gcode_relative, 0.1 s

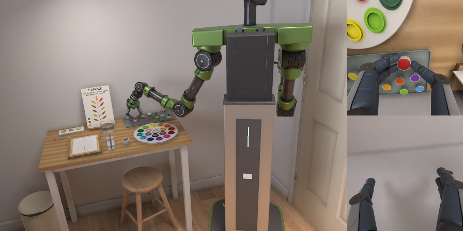R 618 -221 1156, 99 0 -13, 13 0 99, 126, tips 0 -75 146, 12 74 147, -12 74 147. L 271 768 857, 0 0 -100, -28 96 0, 22, tips 0 19 144, 12 -20 146, -12 -20 146. Base. Camera -1658 30 1746, 89 21 -40, 20 -98 -7

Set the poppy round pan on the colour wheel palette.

T2 G91 G1 X-5.1 Y-22.9 Z0.3 A0.1 B0.0 C1.0 S6.6
